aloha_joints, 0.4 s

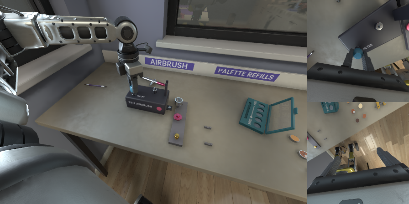R joints -8 131 34 108 -44 95 -144, 334 -282 315, 0 0 -100, 0 -100 0, 110. L joints 112 67 -112 109 97 -85 -169, 409 318 98, 0 0 -100, -49 -87 0, 27. Torso joints 392. Base. Head 31 45. Camera 110 42 408, 61 37 -70, 52 -86 0
[1.951, 1.166, -1.961, 1.902, 1.700, -1.489, -2.954, 0.24, -0.139, 2.291, 0.594, 1.890, -0.771, 1.652, -2.510, 1.00, 0.392, 0.000, 0.000, 0.000, 0.544, 0.777]

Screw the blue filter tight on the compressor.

[1.949, 1.167, -1.959, 1.904, 1.699, -1.490, -2.976, 0.33, -0.139, 2.291, 0.595, 1.890, -0.771, 1.652, -2.510, 1.00, 0.392, 0.000, 0.000, 0.000, 0.544, 0.777]
